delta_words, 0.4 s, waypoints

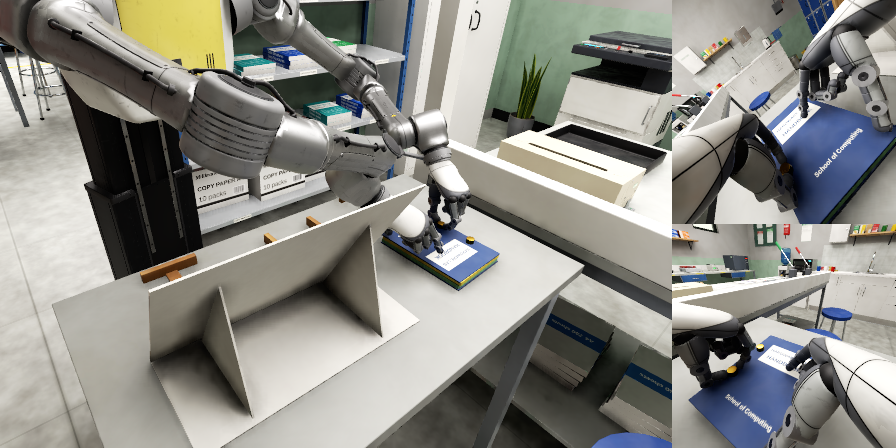R 199 527 759, 29 85 44, 82 2 -57, 74, tips 8 -12 132, 16 108 135, 7 47 81, -11 43 72. L 275 537 832, 3 100 -8, -47 9 88, 7, tips 17 -32 122, 19 -64 123, 7 -47 69, -12 -46 60. Base. Camera 565, 2 55 84, 100 -4 0

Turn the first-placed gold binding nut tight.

R left 2 down 12 near 1 cw 1 tipleft 1 close 15t501506502i494490501m500500500r501500500 L right 1 down 1 tipaway 0 open 5t500503500i499495500m500500501r500500501 B500500500
